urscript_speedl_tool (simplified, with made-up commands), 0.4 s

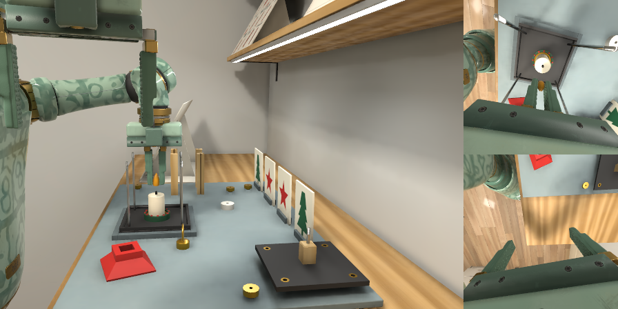R -145 30 359, -1 100 1, 94 1 33, 110. L -159 198 762, 1 100 -1, 99 0 15, 13. Base. Camera 322, 0 18 98, 100 -2 0

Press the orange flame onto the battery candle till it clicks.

right: speedl(in_tool([0.000, 0.000, 0.000, 0.00, 0.00, 0.00]), a=5)
right: rq_move(0)
left: speedl(in_tool([0.059, -0.005, 0.018, 0.00, 0.00, 0.00]), a=5)
left: rq_move(255)
set_base([0.000, 0.000, 0.000])
